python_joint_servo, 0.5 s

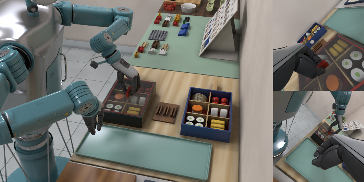R joints 117 92 -102 130 118 -65 -48, 358 -289 912, 0 0 -100, 17 98 0, 7, tips 15 36 124, 21 58 126, 4 58 125. L joints 94 17 -88 123 45 -96 90, 445 -11 874, 1 1 -100, -98 21 -1, 7, tips 16 -37 124, 21 -58 125, 4 -59 125. Torso joints 202. Base. Camera 550 -1079 1590, -6 83 -55, 100 6 -1
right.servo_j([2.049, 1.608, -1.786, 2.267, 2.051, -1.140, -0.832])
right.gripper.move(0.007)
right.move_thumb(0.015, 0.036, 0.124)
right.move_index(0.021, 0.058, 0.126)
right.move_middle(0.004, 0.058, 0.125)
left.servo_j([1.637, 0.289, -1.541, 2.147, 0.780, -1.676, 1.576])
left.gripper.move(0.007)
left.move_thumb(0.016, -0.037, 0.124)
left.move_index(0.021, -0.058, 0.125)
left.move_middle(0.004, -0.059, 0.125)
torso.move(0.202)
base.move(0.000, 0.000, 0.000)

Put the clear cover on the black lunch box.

right.servo_j([2.048, 1.605, -1.787, 2.264, 2.051, -1.139, -0.833])
right.move_index(0.021, 0.058, 0.125)
right.move_middle(0.004, 0.057, 0.125)
left.servo_j([1.619, 0.290, -1.559, 2.140, 0.754, -1.663, 1.577])
left.gripper.move(0.000)
left.move_thumb(0.018, -0.052, 0.119)
left.move_index(0.021, -0.049, 0.122)
left.move_middle(0.004, -0.054, 0.123)
